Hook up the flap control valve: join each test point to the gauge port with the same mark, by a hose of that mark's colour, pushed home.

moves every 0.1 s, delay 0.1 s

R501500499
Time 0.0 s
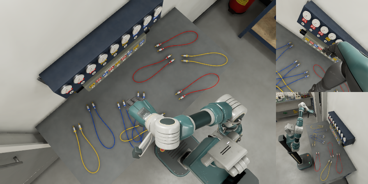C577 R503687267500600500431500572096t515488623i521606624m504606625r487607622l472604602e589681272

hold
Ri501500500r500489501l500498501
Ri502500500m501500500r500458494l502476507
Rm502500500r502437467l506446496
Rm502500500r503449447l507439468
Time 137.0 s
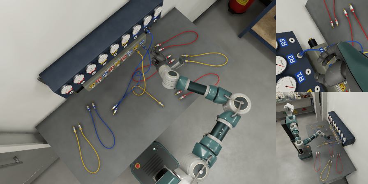C577 R522742363431500573540584537024t515527625i524566626m506566625r491541566l479539560e616717283

R500475498e500476500
R500475498e500476500
R500476498e500476500
R500479499e500476500
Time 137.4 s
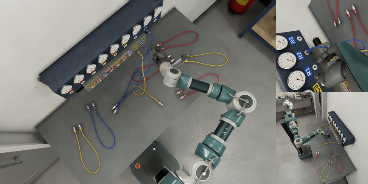C577 R522732363431500573540584537024t515527625i524566626m506566625r491541566l479539560e616707283

R500484499e500480500
R499491498e500488500
hold
hold
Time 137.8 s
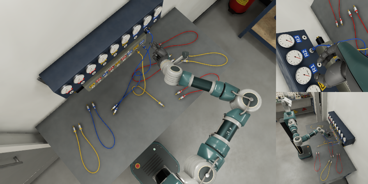C577 R522726363431500572540584537024t515527625i524566626m506566625r491541566l479539560e616699283

hold
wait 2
R495507492499495497500
R488516486499489493500
R481526480498482488500
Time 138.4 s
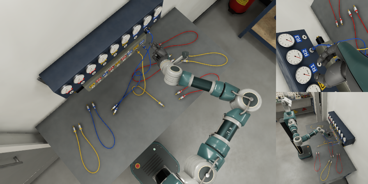C577 R521727362430501571540584538024t515527625i524566626m506566625r491541566l479539560e616699283

R478530477498477485500
R477531477499474484500
R479528479500473483500
R480526480500473483500
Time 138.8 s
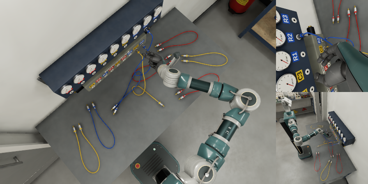C577 R512739353414517548542577548024t515527625i524566626m506566625r491541566l479539560e615700284

R481524482501473483500
R481523483503473483500
R482522484505473483500e484495509
R481522483506472483500e482493510
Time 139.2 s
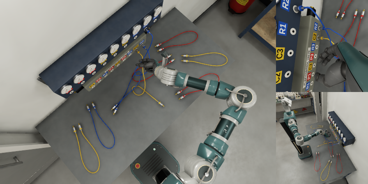C577 R505750346409538516538566564024t515527625i524566626m506566625r491541566l479539560e611700286

R482521483507472484500
R482521484507473484500
R482520484508473485500
R481521484510473485500
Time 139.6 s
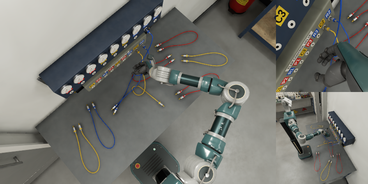C577 R498760339419557487524553582024t515527625i524566626m506566625r491541566l479539560e604698291

R481521483511473486500
R481521482511473487500
R481521482512473488500
R481522482513473489500e472497509
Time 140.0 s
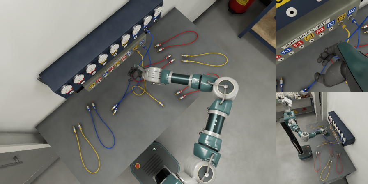C577 R491769332440574469500538592024t515527625i524566626m506566625r491541566l479539560e594697295

R481523482514473490500
R480523481515474491500
R480525480515474491500
R480526479515474492500
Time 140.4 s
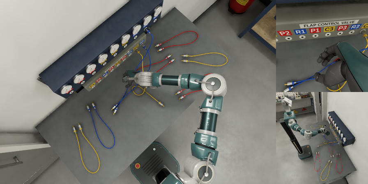C577 R484779325464587467469523592024t515527625i524566626m506566625r491541566l479539560e583697299

R479527478516473494500
R479530476516473495500
R478532475517474496500
R476537473517475497500
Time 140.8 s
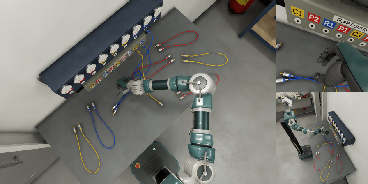C577 R476791317484596477438508578024t515527625i524566626m506566625r491541566l479539560e571700300

R475540472515476499500
R477540474510484500500e477538496
R481536479505493500500e483538494
R487530485
